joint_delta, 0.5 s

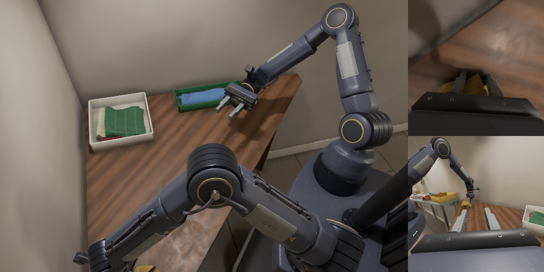R joints 37 46 24 104 58 67 -144, 468 -99 190, 13 99 0, 99 -13 0, 40. L joints 0 53 -52 83 30 49 -43, 478 454 12, 0 0 -100, 15 -99 0, 46. Torso joints 460. Base. Camera 233 518 889, 28 -56 -78, -87 -49 4

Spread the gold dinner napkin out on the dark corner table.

L498496500509500494497496 B500500500
